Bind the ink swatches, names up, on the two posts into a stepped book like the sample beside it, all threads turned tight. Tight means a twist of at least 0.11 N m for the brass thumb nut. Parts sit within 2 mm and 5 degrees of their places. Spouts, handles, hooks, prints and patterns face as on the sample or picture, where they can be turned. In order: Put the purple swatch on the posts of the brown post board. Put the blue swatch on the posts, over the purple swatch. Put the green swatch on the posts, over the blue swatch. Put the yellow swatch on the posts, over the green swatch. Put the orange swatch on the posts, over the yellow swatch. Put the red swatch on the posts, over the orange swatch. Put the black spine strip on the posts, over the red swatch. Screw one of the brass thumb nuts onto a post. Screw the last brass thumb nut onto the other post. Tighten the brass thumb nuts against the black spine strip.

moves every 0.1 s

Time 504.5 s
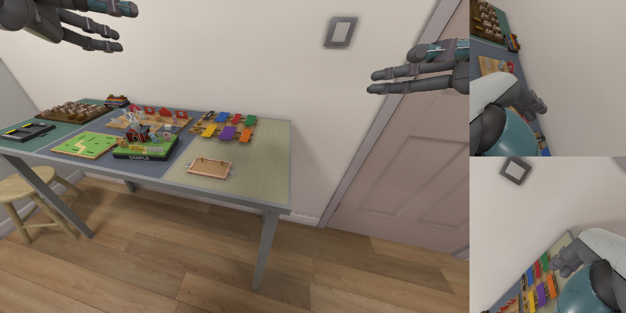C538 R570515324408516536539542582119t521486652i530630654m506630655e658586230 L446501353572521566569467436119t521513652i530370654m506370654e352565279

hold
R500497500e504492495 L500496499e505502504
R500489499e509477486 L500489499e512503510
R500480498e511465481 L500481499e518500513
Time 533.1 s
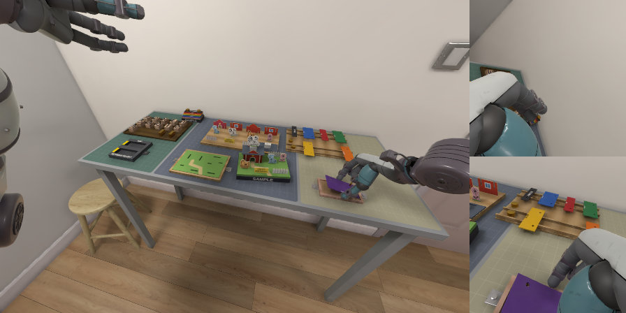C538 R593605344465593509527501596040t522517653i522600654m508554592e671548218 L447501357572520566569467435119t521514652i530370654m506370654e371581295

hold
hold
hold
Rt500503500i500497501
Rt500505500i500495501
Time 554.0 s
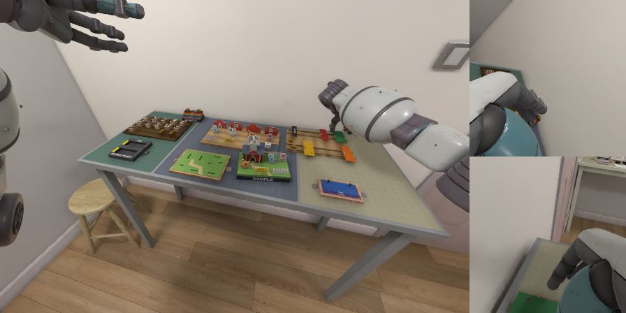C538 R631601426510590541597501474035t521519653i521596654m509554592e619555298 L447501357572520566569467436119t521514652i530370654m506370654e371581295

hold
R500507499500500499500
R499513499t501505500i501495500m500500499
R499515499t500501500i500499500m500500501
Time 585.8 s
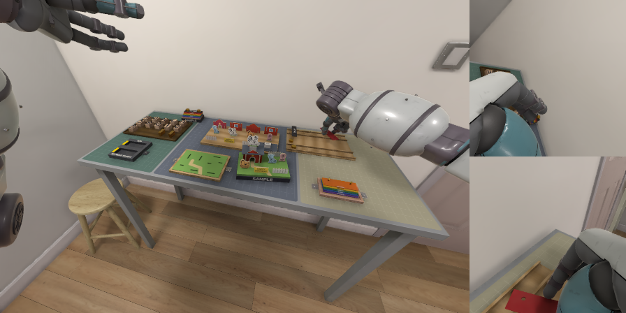C538 R609595412495590544599499513013t521534653i523580655m509555587e635556285 L447501357572520566569467435119t521514652i530370654m506370654e370581296

R491497458499481501500e539500458
R491498458499481501500e536499458
R491499458499481501500e533499457
R491500458499480501500e530498457
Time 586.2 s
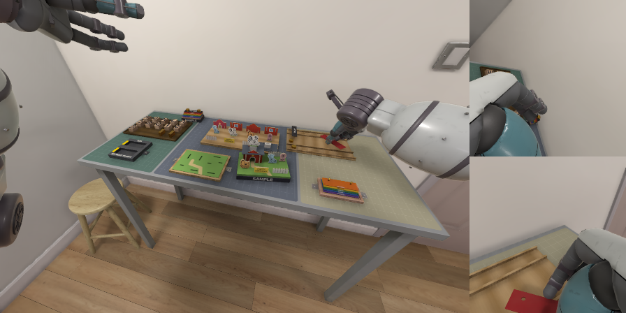C538 R605594394484590540592499540013t521534653i523580655m509555586e650555267 L447501357572520566569467435119t521514652i530370654m506370654e370581295

R491500458499480501500e528497456
R491502458499481501500e525496457
R491502458499481502500e523495456
R491503458499480501500e521495455
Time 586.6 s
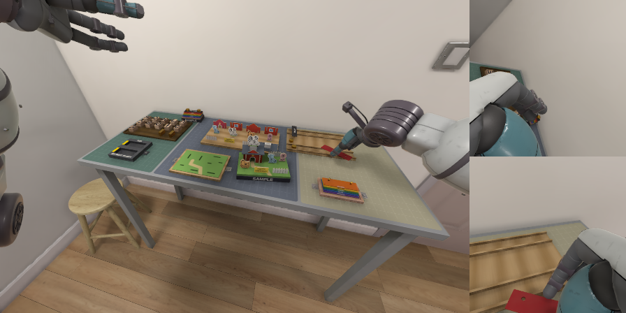C538 R600594375473590533577499564013t521534653i523580655m509555586e661554249 L447501357572520566569467435119t521514652i530370654m506370654e371581295

R491503458500480501500e518494456
R491504459500481501500e516492457
R490505459499481501500
R491506463499480501500t501503500
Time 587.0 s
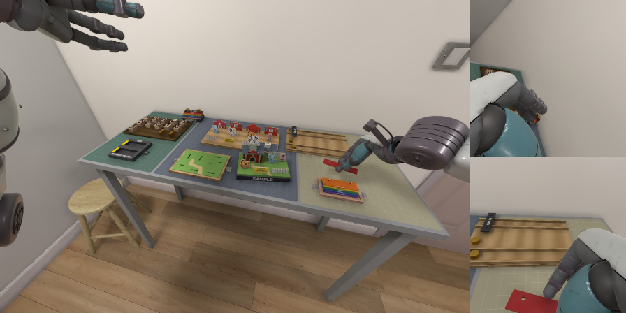C538 R596596358465591525556499583013t521534653i523580655m509555586e668551231 L447501357572520566569467435119t521514652i530370654m506370654e371581296

R493506469499480501500
R496507478499481501500
R497508485499481502500
R498506492500485502500
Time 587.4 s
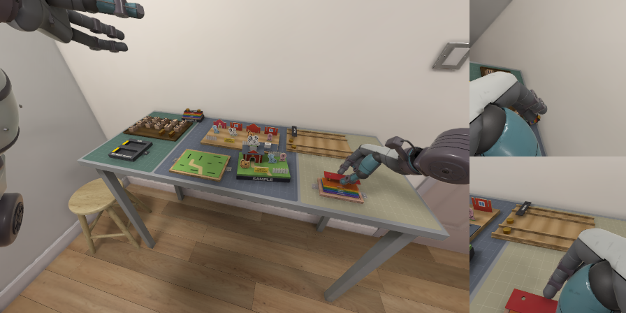C538 R593598348459590513531500595013t522534653i523580655m509555586e671549219 L447501357572520566569467435119t521514652i530370654m506370654e371581296

R499503497500492501500
hold
hold
hold
R501502501
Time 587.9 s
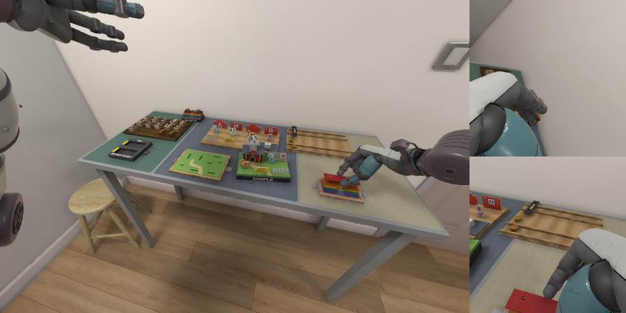C538 R593599348459590512527500596013t522534653i523580655m509555586e671549218 L447501357572520566569467435119t521514652i530370654m506370654e371581296

R502504501
R501505501500500499500
R500504501
R500504500
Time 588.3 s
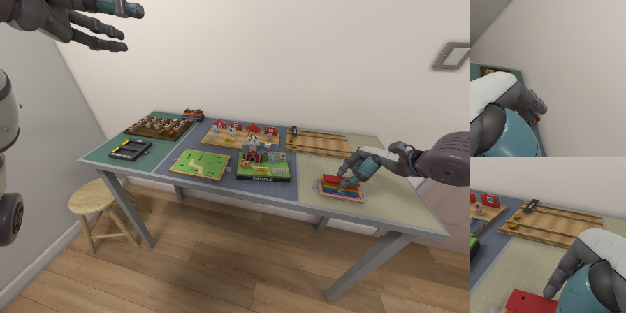C538 R594601348459591512527500596013t522534653i523580655m509555586e671549218 L447501357572520566569467435119t521514652i530370654m506370654e370581296

R500504500
R500504500
R500504500
hold
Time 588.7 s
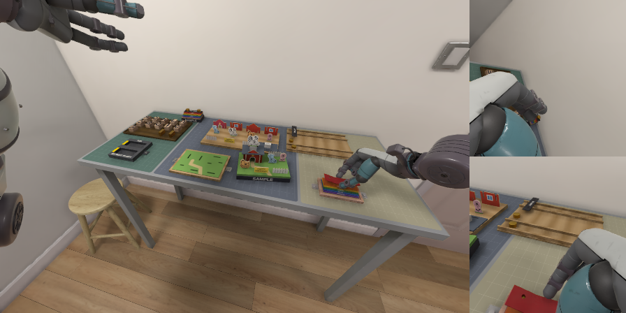C538 R594602348459591512527499596013t522534653i523580655m509555586e671550218 L447501357572520566569467435119t521514652i530370654m506370654e371581296

R500501500
hold
hold
Rt500502500i500499500
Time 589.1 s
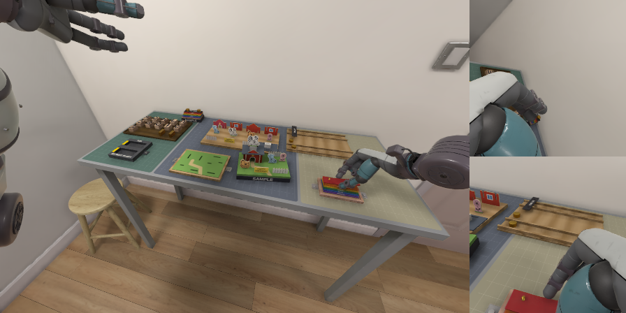C538 R594603348459591512527500596013t522534653i523580655m509555586e671550218 L447501357572520566569467435119t521514652i530370654m506370654e371581296

Rt500499500i500499500
Ri500501500
Rt500499500
Rt500499500i500502500
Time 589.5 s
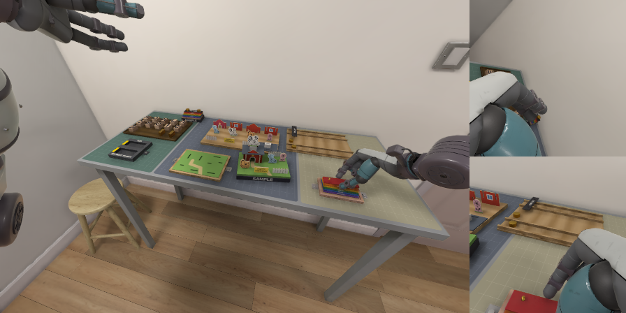C538 R594603348459591512527500596015t521533653i523580655m509555586e671550218 L447501357572520566569467435119t521514652i530370654m506370654e371581296

Rt500499500
Rt500497500i499503500
Rt500498500i499503500m500500501
Ri499503500m500500503
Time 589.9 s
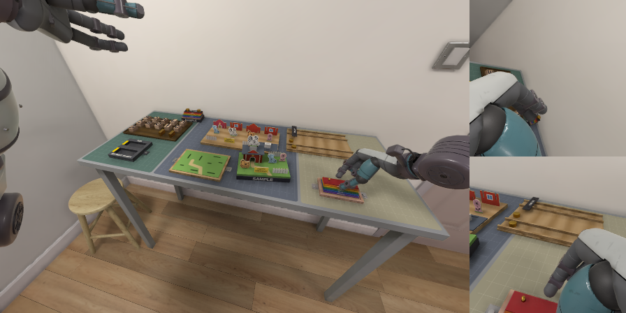C538 R594603348459591512527500596018t521530653i523583655m509555587e671550218 L447501357572520566569467435119t521514652i530370654m506370654e371581296

Rm500499504
R500497500m500499504
R500492500i500501500m500500503
R499489504500505500500
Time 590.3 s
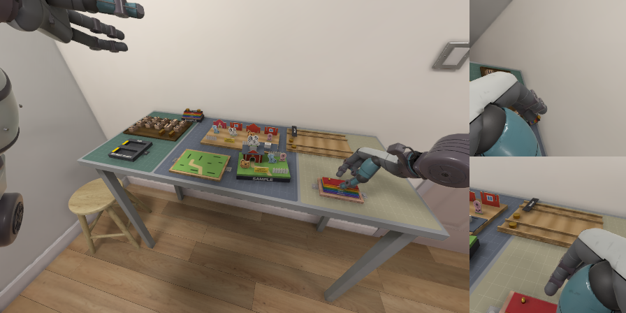C538 R594601348459591512527499596019t521530653i522586655m509554591e671549218 L447501357572520566569467435119t521514652i530370654m506370654e371581296

R498490512500512500500
R496492523500517500500m500500501e494501528
R494494534500519500500e490506540
R493495540500519500500e486509547
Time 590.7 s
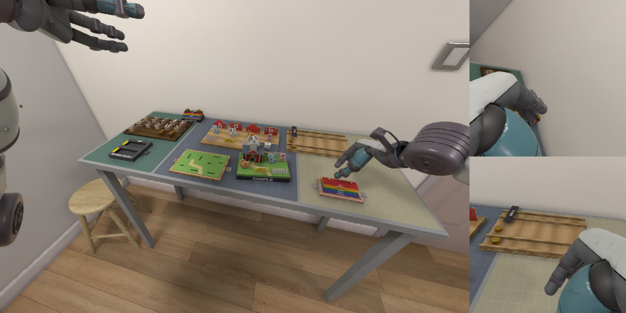C538 R592597358462590520547500588019t521530653i523586655m509554592e669551229 L447501357572520566569467436119t521514652i530370654m506370654e371581296

R492497543500519499500e482510552
R492497545501519499500e479509553
R491498545501519499500e476509553
R492499545500519499500e472509553
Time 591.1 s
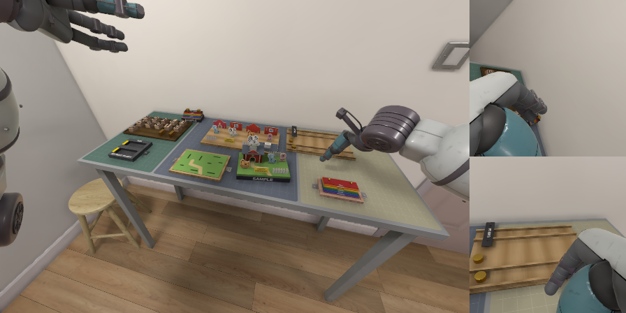C538 R589596377469590530570500572019t521530653i523586655m509554593e660555251 L447501357572521567569467436119t521514652i530370654m506370654e371581296

R492499546500519499500e469508552
R491500546501519499500e466504552
R491501546501519499500
R491501545500520498500
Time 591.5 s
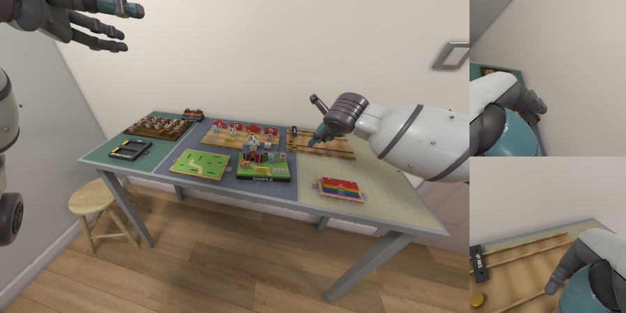C538 R587596397478590537587501549019t521530653i523586655m509554593e646557273 L447501357572521567569467436119t521514652i530370654m506370654e371580296

R491500546500520499500
R491501546501519499500e453499546
R492502546501519499500e450497543
R491502545501519499500e445497542
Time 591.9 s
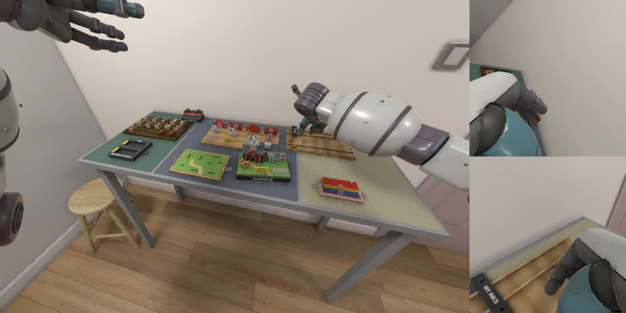C538 R584597417489590542597501523019t521530653i523586655m509554593e626558293 L447501357572521567569467436119t521514652i530370654m506370654e371580296

R491503546501519499500e439496541
R492504542501519499500e436495539
R492505535501519499500e436494533
R494505526501519498500
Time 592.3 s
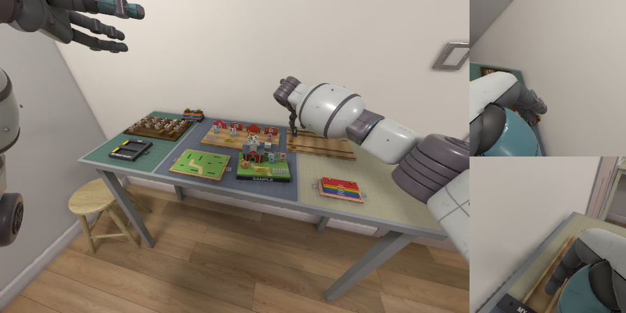C538 R581599435501590543600501495019t521530653i523586655m509554593e600556308 L447501357572521567569467436119t521514652i530370654m506370654e371581295

R496505518501519498500
R497505510500515499500
R499503504500508499500
hold
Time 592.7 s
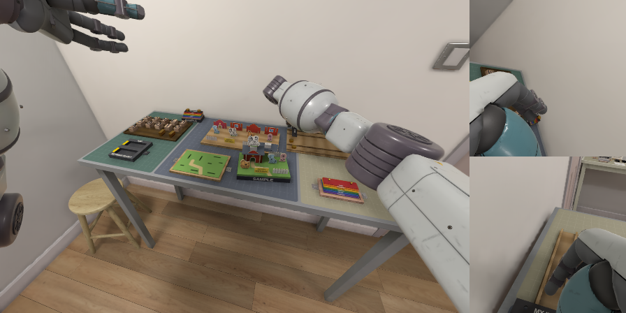C538 R580601440511590541597500474019t521530653i523586655m509554593e581554315 L447502357572521567569467436119t521514652i530370654m506370654e371581295

R501500500
hold
R499504500t500501500i500499500
R498511498t501506499i501494499m500500499
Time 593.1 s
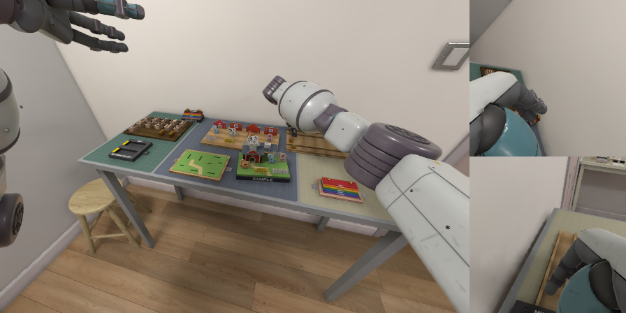C538 R580601440511590542597500474019t521530653i523586655m509554593e580554315 L447501357572520566569467435119t521514652i530370654m506370654e371581295

R499514497t500501500i500499500m500501500
R500513499t500503499i500497499
R501509500t500509498i501491498m500500497
Rt500501500i500499500m499500500
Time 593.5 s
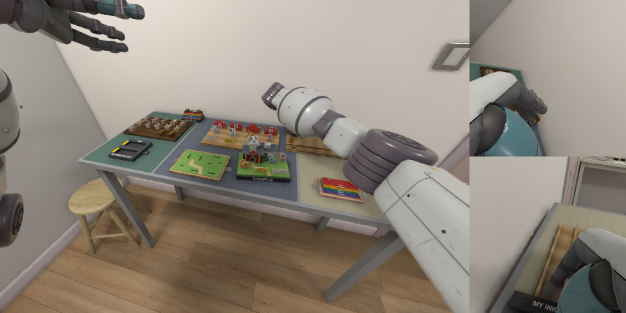C538 R580607439511590542597500474011t522536652i523580654m509555592e580558315 L447501357572520566569467435119t521514652i530370654m506370654e370581295

Rt500504500i500496500m500500499
Rt500494502i499506502m500500502
Ri499504501
Rt500500501i500500501
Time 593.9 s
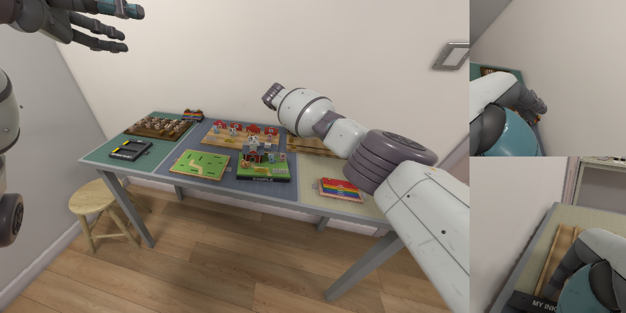C538 R580607439511590542597500474014t522534653i523583655m509554592e580558315 L447501357572520566569467435119t521514652i530370654m506370654e370581295

Rt500502500i500498500
Rt500505499i501495499m500500498
Rt500503500m500500501
Rt500503499i500497499m499500500
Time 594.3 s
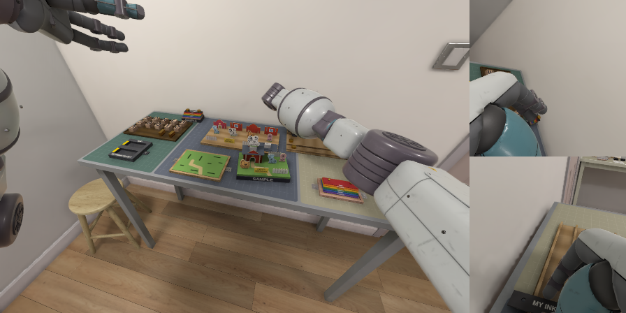C538 R580607439511590542597500474009t522537653i524579654m509554592e580558314 L447501357572520566569467435119t521514652i530370654m506370654e370581295

Ri500498500m500500498
R500495500m500500496
R500487500
R501482497501496500500m500500497
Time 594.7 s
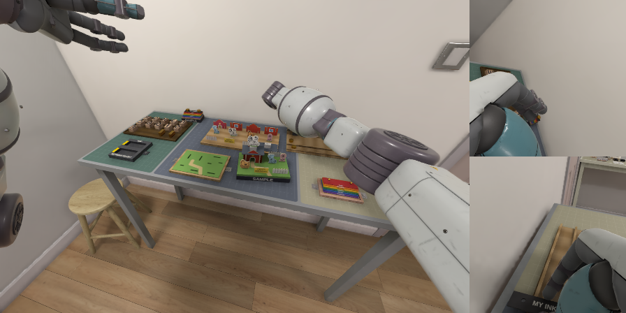C538 R580604439511590542597500474008t522538653i523578655m509554589e581557314 L447501357572520566569467435119t521514652i530370654m506370654e370581295

R502482490500489500500e541496488
R506485480500483500500t500502500e560498481
R508487469500481501500
R509491460499481501500
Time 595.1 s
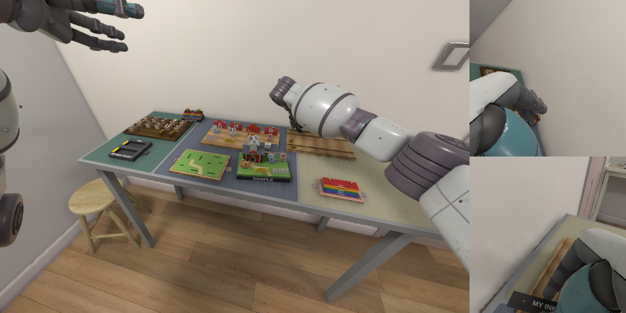C538 R581597431503590544600499495008t522538653i523578655m509554587e603556307 L447501357572520566569467435119t521514652i530370654m506370654e370581295

R508493455499481501500i501498500
R508495454499481501500e561502459
R508497454499481501500i500497499e556499458
R509498454499481501500t500503500e552500455
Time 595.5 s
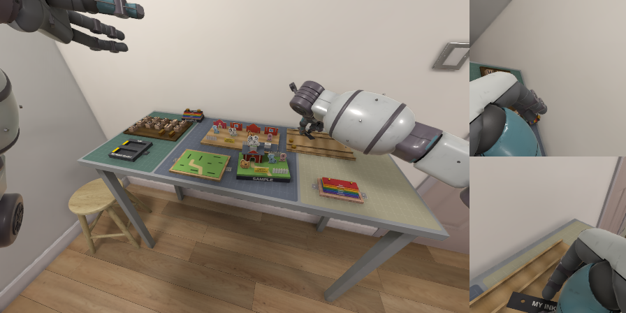C538 R584594412491590543597499523008t522538653i524577655m509554587e630557290 L447501357572520566569467435119t521514652i530370654m506370654e371581295

R509500453499480501500e548501453
R509500454499480501500e544498452
R508501454499481501500e540497452
R508501454499481501500e537496450
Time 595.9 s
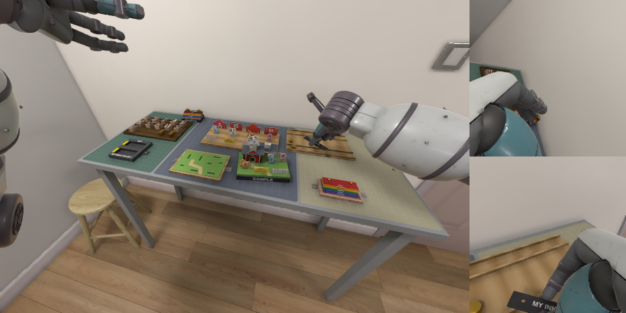C538 R587594392479590539587499549007t522538653i524577654m509554587e649557270 L447501357572520566569467435119t521514652i530370654m506370654e370581295

R508502454499481501500e534496448
R508502455499481501500e531494447
R508504454499480501500e528494445
R508504455499480501500e525490445
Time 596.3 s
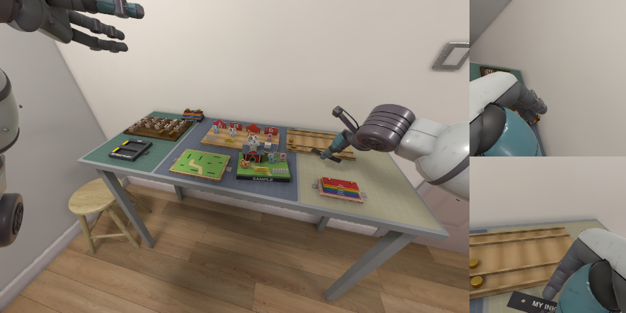C538 R590595372470590531570499572007t522538653i524577654m509554587e662555247 L447501357572520566569467435119t521514652i530370654m506370654e370581295

R508505455499481501500
R507505459499481501500
R506506466499481501500
R505506475500481501500
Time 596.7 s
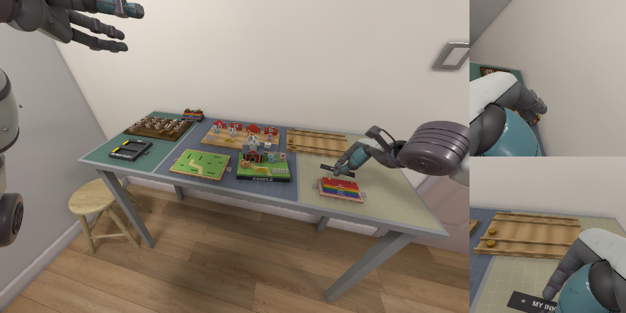C538 R593597354463591521547499588007t522538653i524577654m509554587e669551226 L447501357572520566569467435119t521514652i530370654m506370654e370581296

R504508483500480501500
R502506491500485501500
R501503497499493501500
R500501499499498501500
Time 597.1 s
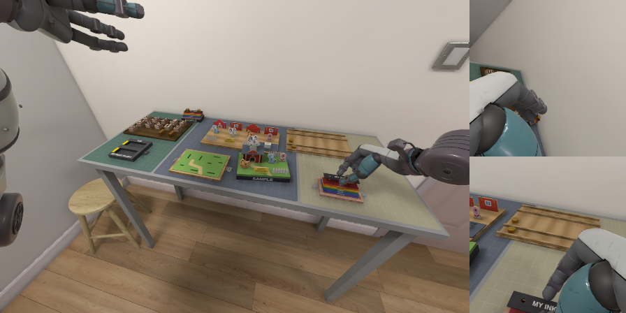C538 R593599349459590513528499596007t522538653i524577654m509554587e671549219 L447501357572520566569467435119t521514652i530370654m506370654e370581296

R500500500
hold
R501501500
R501502500501500501500
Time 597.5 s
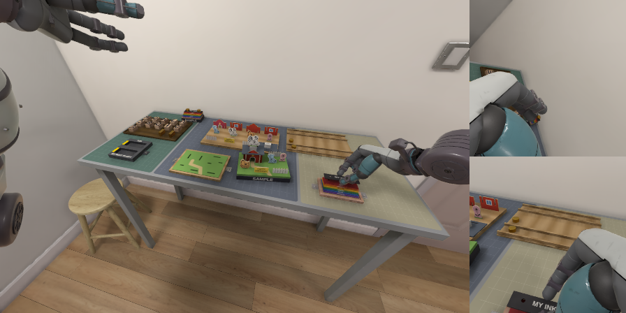C538 R594599349459590512528500596007t522538653i524577654m509554587e671549219 L447501357572520566569467435119t521514652i530370654m506370654e370581296

R501503500502500501500
R500504500
R500504499
R500504500
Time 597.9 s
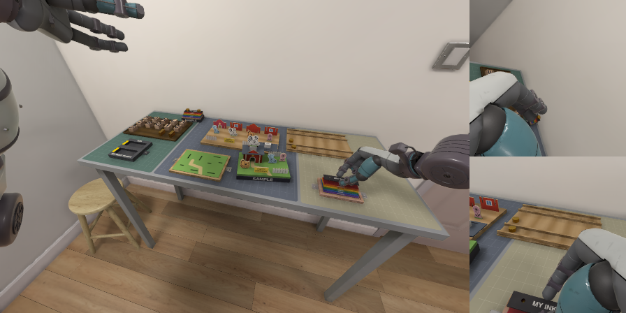C538 R594601348458590514528498596007t522538653i524577654m509554587e671550218 L447501357572520566569467435119t521514652i530370654m506370654e370581296

R500503500
R500502500
hold
hold
Rt500502499i500498500
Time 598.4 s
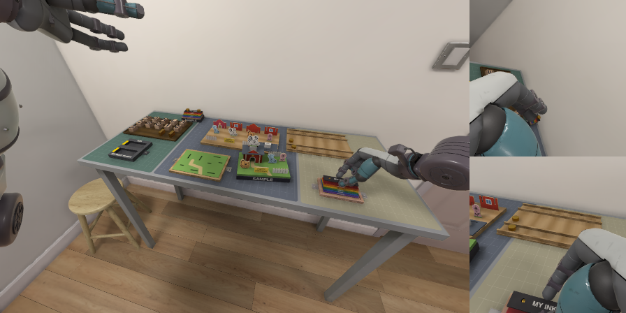C538 R594601349458590514528498596007t522538653i524577654m509554587e671550218 L447501357572520566569467435119t521514652i530370654m506370654e370581296

Rt500501500i500499500
Rt500499500i500500499
Ri500501499
Rt500499500i500501500
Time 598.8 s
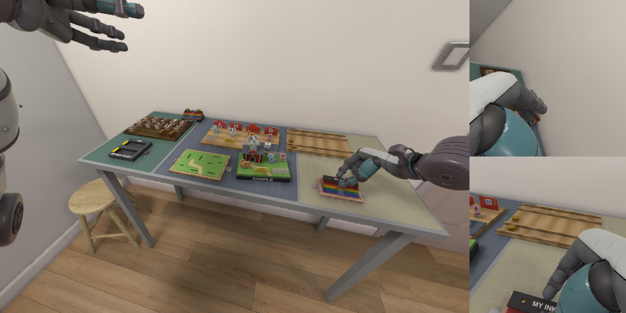C538 R594601349458590514528498596009t521537654i524578654m509554587e671550218 L447501357572520566569467435119t521514652i530370654m506370654e370581296

Rt500499500i500502501
Rt500497500i499503500
Rt500496500i499503500m500500502
Rm500500503
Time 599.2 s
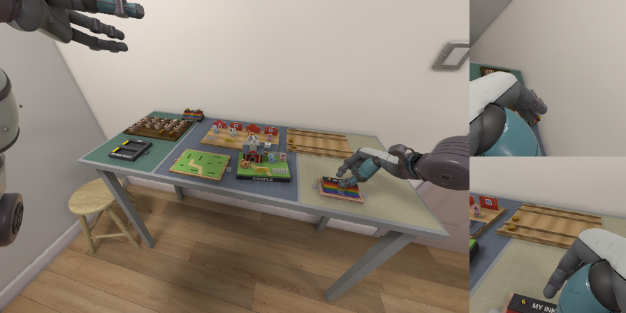C538 R594601349458590514528498596013t521535654i523581654m509554588e671550218 L447501357572520566569467435119t521514652i530370654m506370654e370581296

hold
R500499500i500501500m500500503
R500496500
R500491501500499499500m500500502
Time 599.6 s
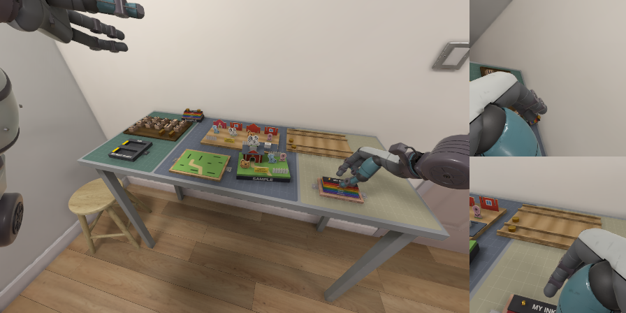C538 R594600349458590514528498596015t521533654i523583655m509554591e671550217 L447501357572520566569467435119t521514652i530370654m506370654e370581296

R498489506501493497500
R495489512502486496500m500500501
R493491521502483496500e496499522
R491492528503483496500e493499531
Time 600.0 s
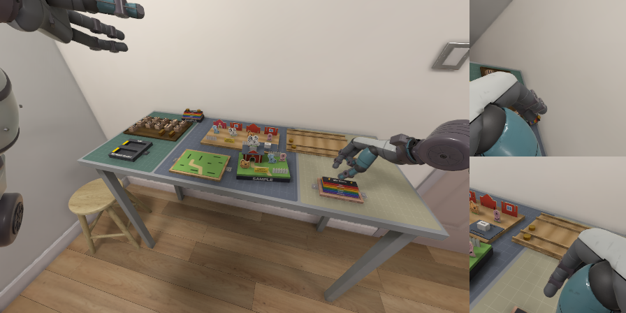C538 R592596355461592508508494600015t521533654i523583655m509554592e670549223 L447501357572520566569467435119t521514652i530370654m506370654e370581296

R489494531503483495500
R489496532503483495500
R489496533503483495500
R489497533503483495500
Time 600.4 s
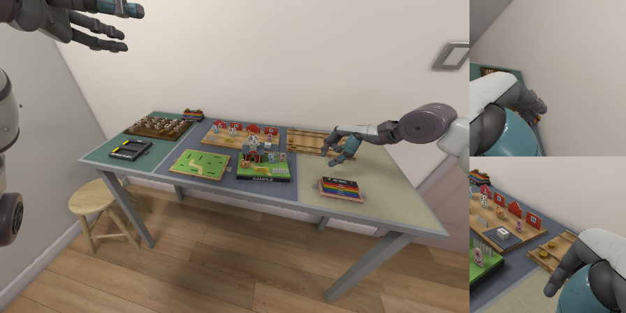C538 R587594369467594503481491598015t521533654i523583655m509554592e665551239 L447501357572521567569467436119t521514652i530370654m506370654e370581296

R488498533503483495500
R488499533503483496500
R488499534503483496500e479504540
R489500533503483495500e477502540
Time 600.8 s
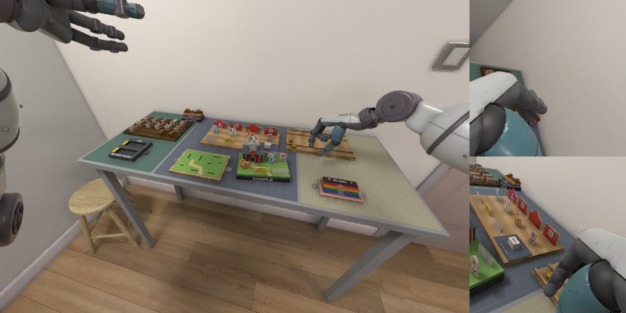C538 R582594384473596498456489589015t521533654i523583655m509554592e657554257 L447501357572521567569467436119t521514652i530370654m506370654e370581296

R488500533503483494500e475503539
R488501533503483495500e472503540
R488501533503483495500
R489501533503484495500
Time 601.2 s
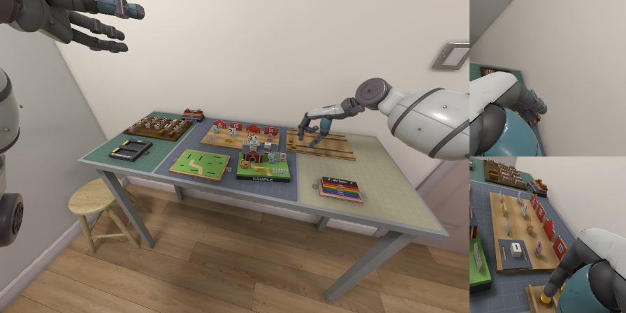C538 R577594398481598496434490574015t521533654i523583655m509554592e645555275 L447501357572521567569467436119t521514652i530370654m506370654e370581295

R488503532503484495500
R488504532503483495500
R488505532503483494500
R489505531503483494500
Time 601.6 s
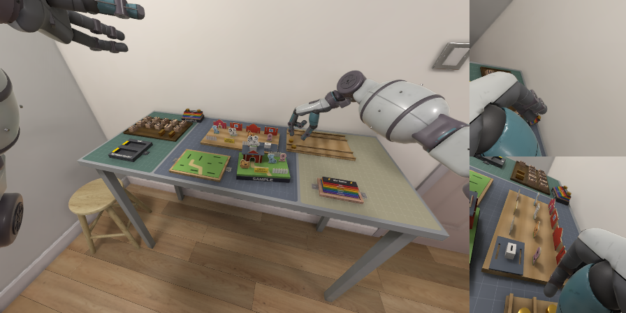C538 R573596412489599496416493554015t521533654i523583655m509554592e627555292 L447501357572521567569467436119t521514652i530370654m506370654e370581295

R490506527504483494500
R492508520503484494500
R495508513503484494500
R497507507503484495500
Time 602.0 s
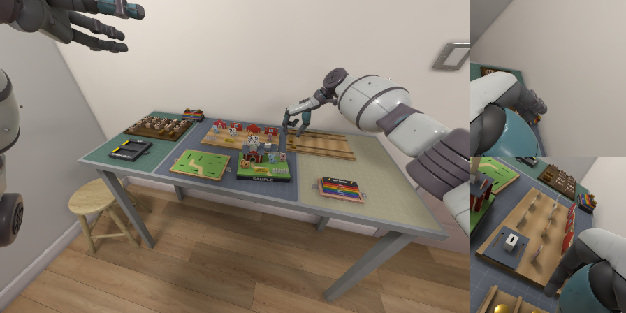C538 R570600420497600499405498531015t521533654i523583655m509554593e608553305 L447501357572521567569467436119t521514652i530370654m506370654e371581295

R499505503502490497500
hold
hold
hold
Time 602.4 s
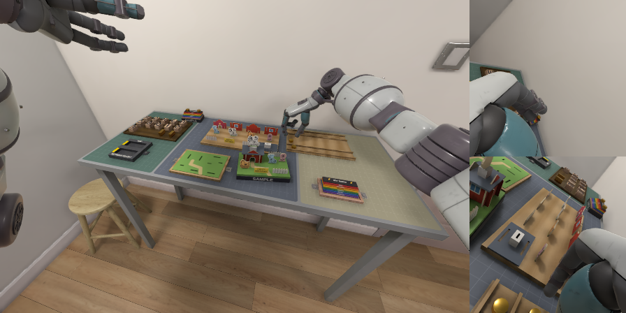C538 R570601420499600500403499526015t521533654i523583655m509554593e603552308 L447501357572520566569467435119t521514652i530370654m506370654e370581295

R504503498500500499500e505499498
R507506497e508499496
R506508497
R502509499
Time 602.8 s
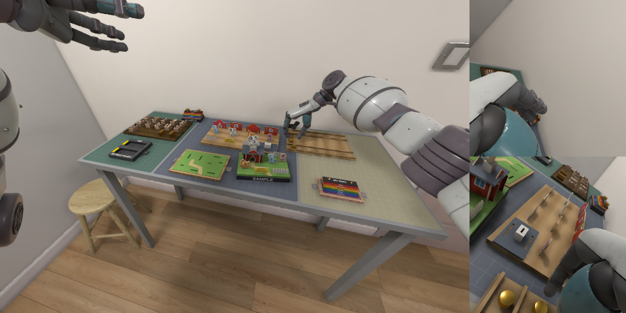C538 R572603419500600500403500526015t521533654i523583655m509554593e605552306 L447501357572520566569467435119t521514652i530370654m506370654e370581296

R499511500
R499511500
R500508500
R500503500
